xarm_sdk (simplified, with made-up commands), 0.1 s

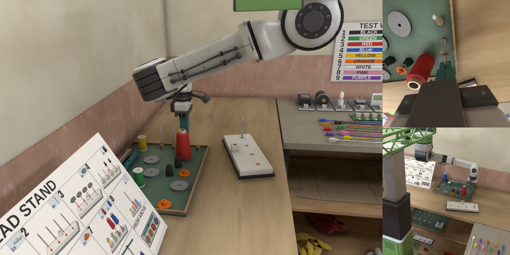R 688 -356 88, 0 0 -100, 3 -100 0, 5. Base. Camera 426 712 548, 20 -90 -38, -98 -20 -4
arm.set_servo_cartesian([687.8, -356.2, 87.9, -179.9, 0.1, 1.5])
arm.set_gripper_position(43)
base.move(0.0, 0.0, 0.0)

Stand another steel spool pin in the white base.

arm.set_servo_cartesian([688.0, -356.2, 94.5, -180.0, 0.1, 1.5])
arm.set_gripper_position(0)
